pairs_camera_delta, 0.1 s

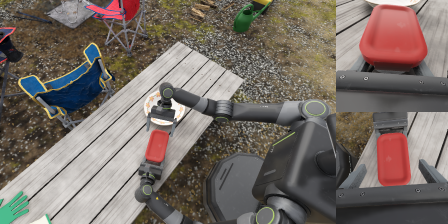R -40 95 907, -17 92 36, -98 -21 7, 110. L -66 230 970, 19 -60 78, 97 21 -7, 78. Camera 1455, 4 -48 -88

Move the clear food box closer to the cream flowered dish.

R: position x=-4 y=+23 z=+11 rotation rx=+0.0 ry=+0.0 rz=-0.1 | L: position x=+0 y=+0 z=+0 rotation rx=-0.1 ry=-0.1 rz=+0.0 grip=-8
